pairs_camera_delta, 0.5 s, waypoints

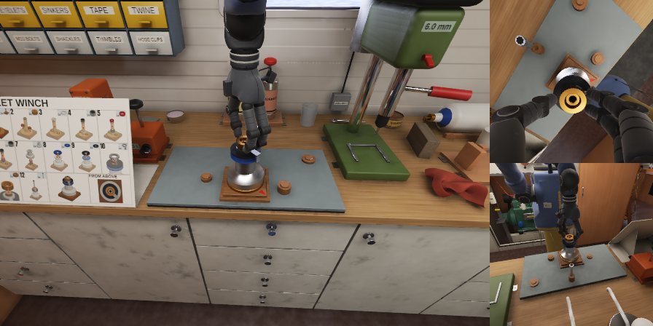R 0 -67 572, 0 77 64, 50 55 -67, 51, tips 0 -37 177, 15 36 178, -15 36 178. Camera 499, 0 -77 -63

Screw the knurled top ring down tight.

position x=-2 y=+0 z=-2 rotation rx=+0.1 ry=-44.2 rz=-36.4 grip=+1 thumb thumb_x=+0 thumb_y=+0 thumb_z=-1 index index_x=+0 index_y=+0 index_z=+0 middle middle_x=+0 middle_y=+0 middle_z=+0
